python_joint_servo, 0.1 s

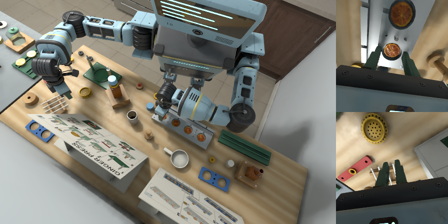R joints 133 95 -94 106 -89 98 -128, 377 -557 96, 0 0 -100, 65 76 0, 15. L joints 120 0 -93 106 90 -87 -4, 349 -80 41, 0 0 -100, 94 -34 0, 50. Torso joints 370. Base. Camera 752 -49 888, -45 -1 -89, -19 98 8
right.servo_j([2.314, 1.654, -1.647, 1.843, -1.548, 1.716, -2.240])
right.gripper.move(0.015)
left.servo_j([2.101, 0.006, -1.615, 1.854, 1.566, -1.525, -0.070])
left.gripper.move(0.050)
torso.move(0.370)
base.move(0.000, 0.000, 0.000)

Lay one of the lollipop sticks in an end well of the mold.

right.servo_j([2.293, 1.636, -1.638, 1.649, -1.574, 1.704, -2.418])
left.servo_j([2.125, 0.006, -1.606, 1.856, 1.590, -1.527, -0.069])
torso.move(0.368)
